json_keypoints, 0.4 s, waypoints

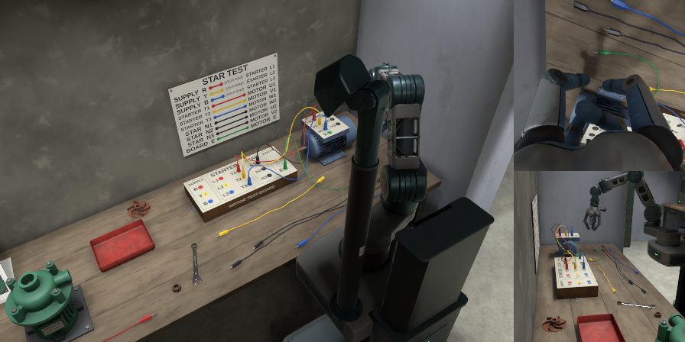R 480 -369 940, 10 -4 -99, 43 90 0, 0, tips 0 -35 158, 20 0 158, 0 -23 98, -20 0 157. Base. Camera -532 624 2006, 67 -32 -67, -49 -87 -7
{"arm": {"points": [468.0, -364.0, 1058.9, 475.2, -378.3, 939.6, 483.9, -360.2, 939.6], "thumb": [0.0, -34.7, 157.5], "index": [20.3, 0.0, 157.6], "middle": [0.0, -23.2, 98.1], "ring": [-20.1, 0.0, 157.3]}, "base": [0.0, 0.0, 0.000]}

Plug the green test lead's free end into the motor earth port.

{"arm": {"points": [468.6, -398.5, 963.6, 469.9, -409.5, 843.7, 469.6, -389.3, 843.6], "thumb": [0.0, -34.7, 157.0], "index": [20.2, 0.0, 157.6], "middle": [0.0, -23.9, 97.9], "ring": [-19.9, 0.0, 156.7]}}
